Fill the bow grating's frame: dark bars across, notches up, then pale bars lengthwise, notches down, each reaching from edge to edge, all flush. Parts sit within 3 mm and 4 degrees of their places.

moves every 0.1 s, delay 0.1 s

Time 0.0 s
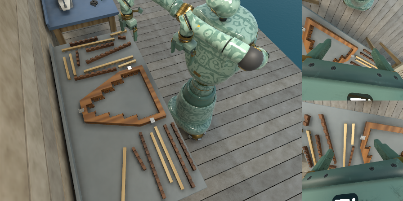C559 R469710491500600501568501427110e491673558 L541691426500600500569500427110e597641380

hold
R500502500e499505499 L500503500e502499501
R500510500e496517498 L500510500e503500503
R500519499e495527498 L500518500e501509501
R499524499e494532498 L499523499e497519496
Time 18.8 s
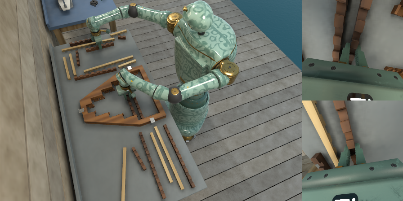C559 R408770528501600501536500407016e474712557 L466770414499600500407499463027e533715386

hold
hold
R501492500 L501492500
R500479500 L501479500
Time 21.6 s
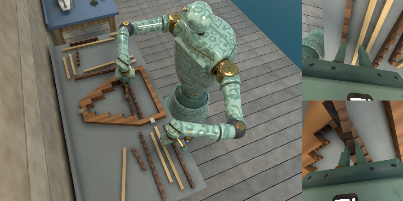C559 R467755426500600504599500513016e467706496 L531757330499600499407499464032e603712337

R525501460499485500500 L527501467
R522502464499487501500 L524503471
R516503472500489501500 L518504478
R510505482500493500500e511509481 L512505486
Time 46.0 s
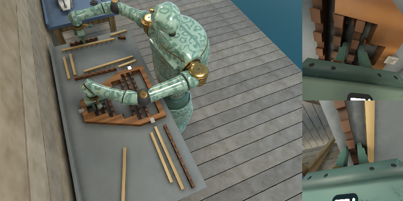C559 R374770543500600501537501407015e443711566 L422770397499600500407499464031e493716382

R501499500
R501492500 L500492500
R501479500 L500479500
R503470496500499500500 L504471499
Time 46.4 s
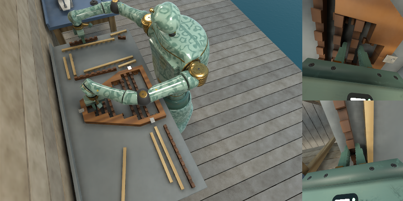C559 R374766543500600501537501407016e443710567 L422766397499600500407499464031e493714382

R508469488500497500500 L509469495
R514475477500492499500 L516471490
R520483464500488499500 L525472485
R525490456500486500500 L530478482
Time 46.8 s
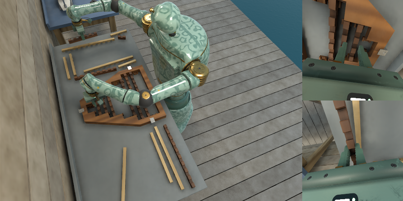C559 R380756533500600501547501412016e443708567 L428753393499600500407499463031e498708372

R527496455500485499500e497497496 L532487482
R526499455500484499500e494496493 L532493482
R526500455500485499500 L531497482
R526500454500485499500 L532500482500500499500
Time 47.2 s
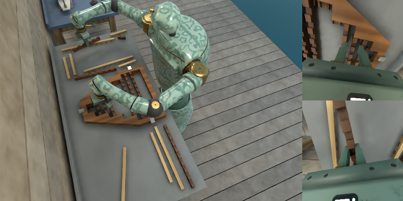C559 R391755513500600502566501425016e441707564 L442749385499600500407499463031e509707358

R526500454500485499500 L532500482
R527500455499484499500 L532500482
R526500456499485500500 L532500482
R525499456500485500500 L532500482
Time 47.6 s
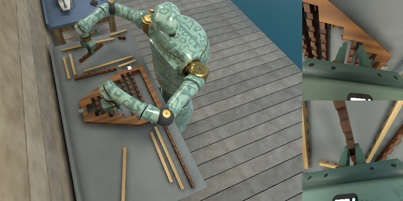C559 R402755493500600502582501442016e435707556 L456749377499600500407499464031e522706347

R525499455500485499500 L532501482
R526499455500485499500 L531501482
R526499456500485500500 L531500482
R525499456500485500500 L532500482
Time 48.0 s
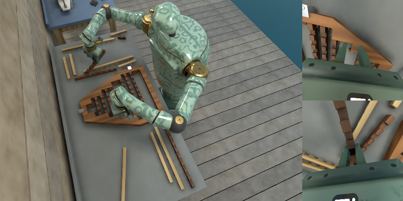C559 R413755472500600503593501463016e428707541 L469749369499600500407499463031e536707340

R525499456500485500500 L532500482
R525500456499485500500 L531500482
R525500455499485500500 L531500483
R525499456500485500500 L531499483
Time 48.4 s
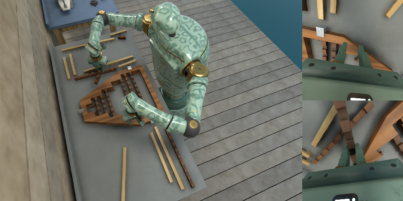C559 R424755452500600503599500485016e424706523 L483749361499600500407500463031e551707336

R525499456500485500500 L531499482
R525499455499485500500e503505454 L531500482
R525499455499485500500e507506452 L531500483
R525500456500485500500e510504453 L531500483
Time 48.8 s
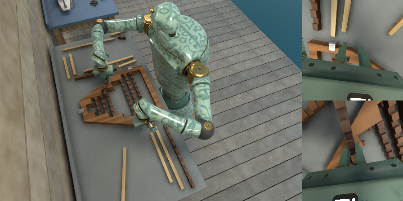C559 R435755432500600503600500509016e425707502 L497749353500600500407500464031e566707334

R525500456500485500500e513504453 L532500483
R524502458499486500500 L530500483
R521506463499487501500 L526499485
R516510472499490501500 L520499490
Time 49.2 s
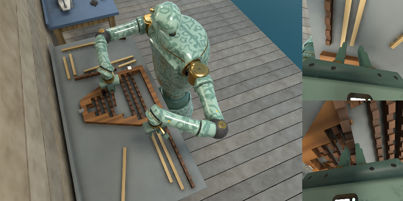C559 R445756413499600503595500530016e432709482 L510749345500600500407500463031e581707336

R510511481499494500500 L513499494
R504509490499497500500 L507499497
hold
hold
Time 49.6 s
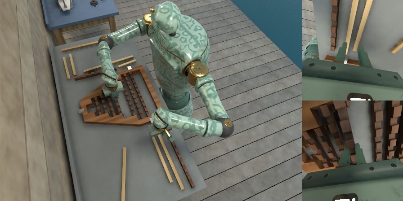C559 R448760408498600503593500536016e435713477 L513749343500600500407500464031e585707337

R500499501
hold
R500501500501500500500
R500504500
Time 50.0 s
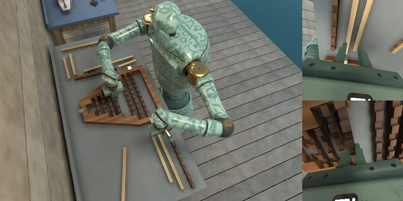C559 R448760408499600503593500536016e435713477 L513749343500600500407500464031e585707337

R500505500501499501500
R500504501
R501503500501500500500
R502502498
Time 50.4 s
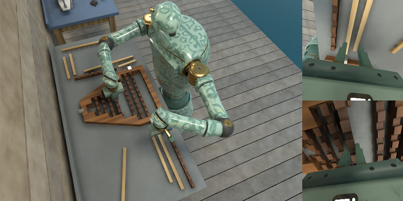C559 R448762408498600505593500537016e436714476 L513749343500600500407500463031e585707337

R501502497499500500500
R501502499497500499500
R501504500497501499500
R500506500498500499500
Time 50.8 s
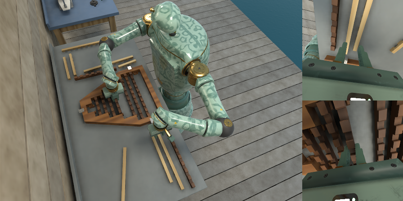C559 R448764407499600502593500536016e435715477 L513749343500600500407500464031e585707337

R500508501
R501509501499500500500
R500509501
R500508501
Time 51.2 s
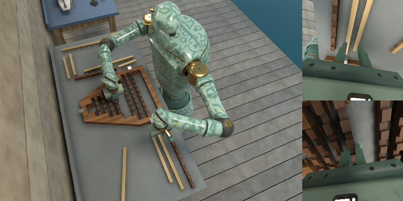C559 R448768407499600500593500537016e435719478 L513749343500600500407500463031e585707337

R500506500
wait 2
L500500500
hold
R500501500500500500515
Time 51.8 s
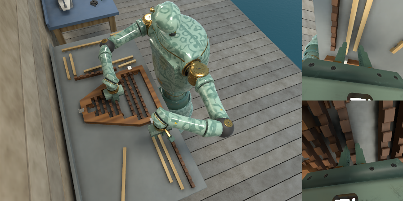C559 R448769407499600500593500537016e435720478 L513749343500600500407500464031e585707337

hold
hold
hold
R501492501 L497499503500502500500
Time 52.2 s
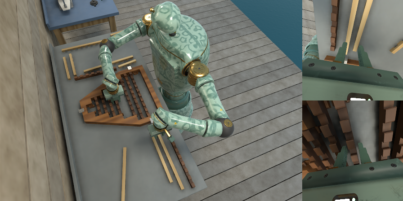C559 R448770407499600501593500537031e435720478 L513749343500600500407500464031e585707337

R501479501 L490500508500504500500
R499471505500498500500 L480501516499508500500
R497471514500495500500e492484510 L469502525499513500500
R494477527500491500500e488490522 L461503530500515500500
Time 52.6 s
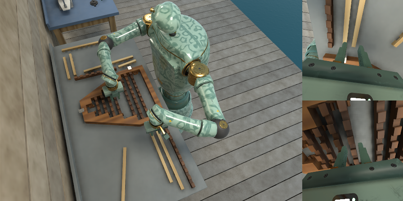C559 R447759410499600500592501540031e433713480 L505750350500600500403500476031e574708335

R491487541500486500500e484497536 L459503531500515500500
R490495549500483500500e483503545 L460502532500516501500
R490499552501481499500e486507548 L461502532500516501500
R489500552501481499500e490507549 L460502531500516500500
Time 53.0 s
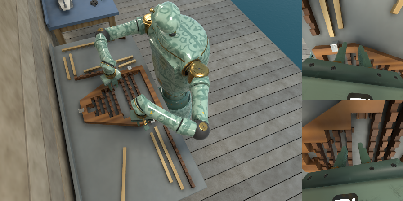C559 R443755430500600500579501561031e426714499 L487752364500600500400500500031e552710335

R489500552501482500500e494507550 L460502531500516500500
R490501552501482500500 L460503531500515501500
R489500551501481500500 L461503530500515501500
R489500551501481500500 L461503531500516501500
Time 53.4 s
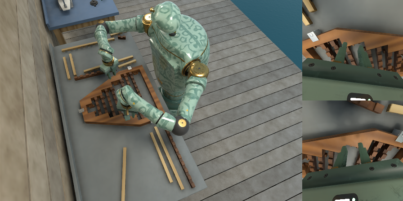C559 R438755452499600500559501581031e425717522 L469753377501600499403501524031e531711343

R489501552501481500500 L460503531500516501500e457510526
R490501552501481499500 L460503531500516501500e459511529
R489500552501482500500 L460503530500516501500e461509532
R489500551501482500500 L461503530500515501500e463508535
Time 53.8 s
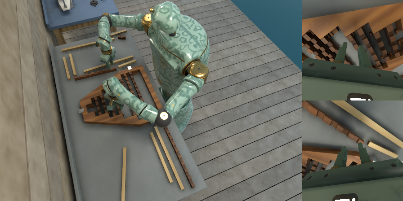C559 R434756475500600500534500594031e431719545 L451754391500600499412501547031e512715356

R490500551501481500500 L461503531500515501500
R490500552501481500500 L460503531500516501500
R489500552500482500500 L460503530500516501500
R489500548500483500500 L462504529501515501500
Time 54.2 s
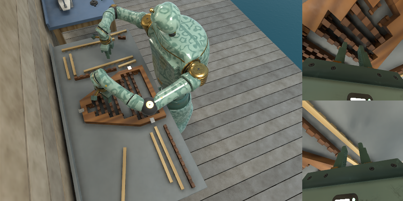C559 R429756498500600500506500600031e443716567 L433756405500600499425501567031e497717375

R491500542501484500500 L466506526500513501500
R493500533501487500500 L474508519500510501500
R496499522500492500500 L484508512500507501500
R498499511500496501500 L492506506
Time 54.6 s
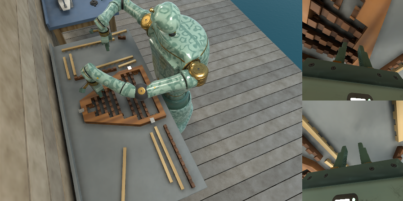C559 R426756513500600500488500599031e455708578 L422759415500600500437501578031e490716393

L497503501500501501500
hold
L500499499500500501500
L500499499
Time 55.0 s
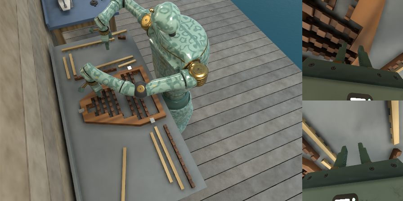C559 R425756513500600501486499599031e456707579 L421759415499600500438500578031e490716394

hold
B500500496
B500500484
B500500467
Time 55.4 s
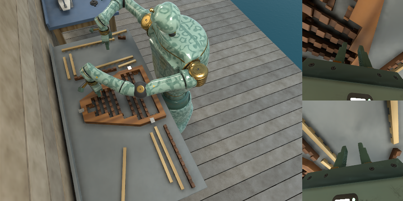C559 R426756516500600501488499599031e458707581 L419760417499600500440500580031e488716395

B500501452
B499501442
B499501436
R501499501 B500501436
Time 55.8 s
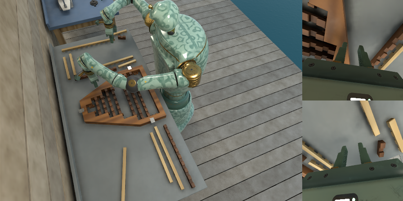C559 R435756537500600501505499600031e477707595 L412759441499600500454500589031e476716407

B500500442
B500500452
B499500467
B499500483
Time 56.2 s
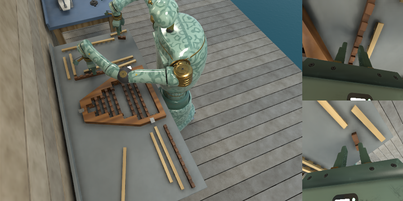C559 R446756554500600500520500598031e496707605 L408759462499600500468500595031e466716420

hold
hold
hold
hold
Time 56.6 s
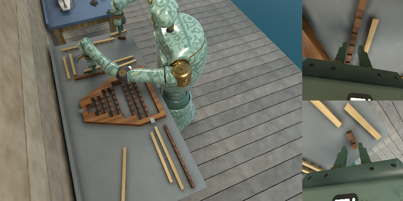C559 R446756554500600501521499598031e497707606 L408759463499600500468500595031e466716420

L501512500
L500524500
L499525500
L500520500
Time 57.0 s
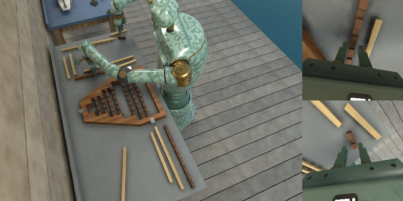C559 R446756554500600501521499598031e497707606 L408767463499600500468500595031e467721421

L501511500
hold
hold
L501499500500500500470
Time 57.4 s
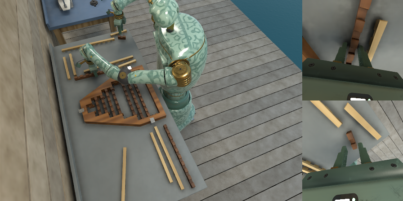C559 R446756554500600501521499598031e497707606 L408770463499600500468500595031e467722421

hold
hold
hold
L500497500
L500486500
